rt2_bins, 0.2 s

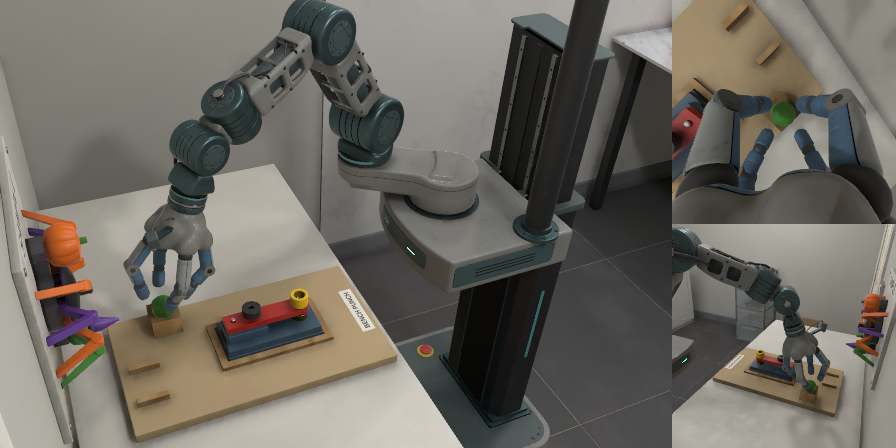R 656 104 98, 33 9 -94, 6 -100 -8, 50, tips 0 -34 157, 35 0 157, 0 35 157, -34 0 157. Base. Camera 783 1047 939, -34 -72 -60, -92 40 3

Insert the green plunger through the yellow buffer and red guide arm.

0 130 129 125 122 150 128 176 128 128 128 128 128 128 128 128 128 127 128 128 128 128 128
